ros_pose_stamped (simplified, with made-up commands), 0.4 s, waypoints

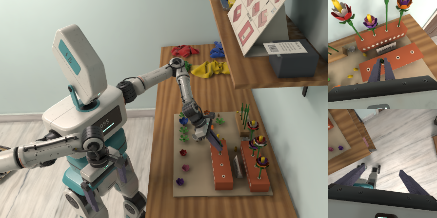R 384 -217 340, 0 0 -100, 0 -100 0, 128. L 506 375 119, 53 19 -82, 34 -94 1, 13. Base. Camera 945 -559 1164, -50 61 -61, 80 59 -8
right_pose: {position: {x: 0.3837, y: -0.2171, z: 0.3405}, orientation: {x: -1.000, y: 0.001, z: 0.000, w: 0.000}}
right_gripper: {position: 0.1280}
left_pose: {position: {x: 0.5059, y: 0.3748, z: 0.1187}, orientation: {x: -0.941, y: -0.164, z: -0.293, w: 0.048}}
left_gripper: {position: 0.0127}
base: {forward: 0.0000, left: 0.0000, turn_left: 0.000}

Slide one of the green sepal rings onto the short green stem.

right_pose: {position: {x: 0.3836, y: -0.2169, z: 0.3406}, orientation: {x: -1.000, y: 0.001, z: 0.000, w: 0.000}}
left_pose: {position: {x: 0.5052, y: 0.3755, z: 0.1183}, orientation: {x: -0.940, y: -0.167, z: -0.292, w: 0.052}}
left_gripper: {position: 0.0236}
base: {forward: -0.0002, left: 0.0000, turn_left: 0.000}
